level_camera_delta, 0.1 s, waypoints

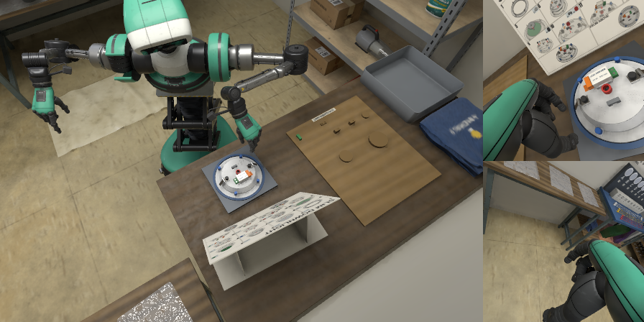R -705 857 683, 0 100 0, -2 0 -100, 55, tips 15 -1 125, 15 94 125, 6 43 74, -10 40 66, -22 39 60. L -7 955 620, 0 100 0, -63 0 77, 24, tips 15 -20 124, 15 -74 126, 6 -43 74, -10 -40 66, -21 -39 59. Base. Camera 1870, -3 87 50, 100 3 0

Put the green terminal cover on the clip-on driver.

R501500500501501499499t500500500i500500501m500500500r500500500l500500500 L593504546500507500501t500500500i500500500m500500500r500500500l500500500 B500500500
